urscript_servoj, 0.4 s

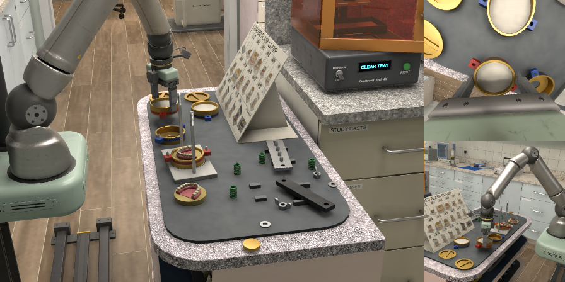R joints -20 36 36 108 -29 45 43, 372 363 66, 0 0 -100, 48 -88 0, 88. Torso joints 481. Base. Camera 283 -1300 741, 13 89 -44, 99 -15 -3
servoj([-0.3423, 0.6303, 0.6287, 1.8891, -0.5111, 0.7876, 0.7450])
rq_move(52)
set_torso([0.481])
set_base([0.000, 0.000, 0.0000])

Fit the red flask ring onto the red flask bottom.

servoj([-0.2049, 0.5221, 0.5953, 1.9123, -0.3920, 0.8238, 0.7844])
rq_move(74)
